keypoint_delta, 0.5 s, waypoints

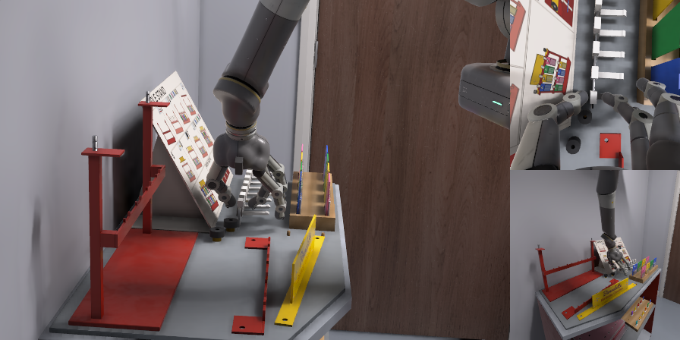R -8 498 1574, 3 91 42, 100 -1 -6, 24, tips 0 -25 176, 30 80 178, 0 23 178, -30 80 178. Base. Camera 564, 1 27 96, 100 -4 0

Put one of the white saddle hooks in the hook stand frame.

R500500500510500499489500501t500506500i500500500m500495501r500500500 B500500500
